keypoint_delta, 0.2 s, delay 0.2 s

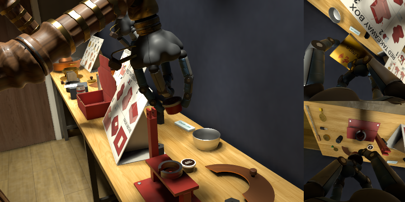R 35 246 685, 24 97 3, 22 -9 97, 0, tips 0 17 153, 31 0 186, 0 -24 112, -31 0 186. L -37 208 1200, 48 87 13, -84 49 -24, 0, tips 0 -15 157, 72 0 181, 0 25 112, -73 0 181. Base. Camera 566, -2 34 94, 100 6 0

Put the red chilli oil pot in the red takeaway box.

R462490613526493508536486502t500504496i495500498m500498502r505500498 L497492489504497500504496500t500495495i492500500m500501502r508500500 B500500500
